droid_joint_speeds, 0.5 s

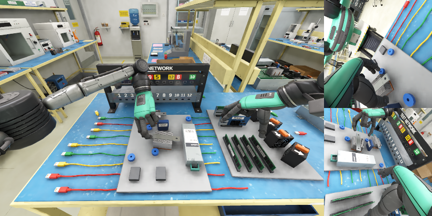R joints 91 86 -74 119 105 -62 -19, 445 -266 131, -1 0 -100, 64 77 -1, 96, tips 15 -12 123, 23 106 124, 6 106 126, -10 40 66, -22 39 59. L joints 94 20 -84 64 122 -110 -143, 485 47 81, -4 -34 -94, 99 -13 0, 67, tips 15 -8 124, 24 -89 126, 6 -90 125, -10 -40 66, -21 -39 59. Torso joints 219. Base. Camera 159 0 431, 79 0 -62, 0 -100 0

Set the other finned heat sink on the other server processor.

[0.00, 0.00, 0.00, 0.00, 0.00, 0.00, 0.00, 0.00, 0.000, 0.000, 0.000, 0.000, 0.000, 0.000, 0.000, 0.000, 0.000, 0.000, 0.000, 0.000, 0.000, 0.000, 0.000, 0.03, -0.02, 0.03, 0.04, 0.03, -0.01, 0.08, 0.28, 0.000, 0.018, 0.000, 0.000, -0.005, 0.000, 0.000, 0.000, 0.000, 0.000, 0.000, 0.004, 0.000, 0.000, 0.004, 0.000, 0.000, 0.000, 0.000]
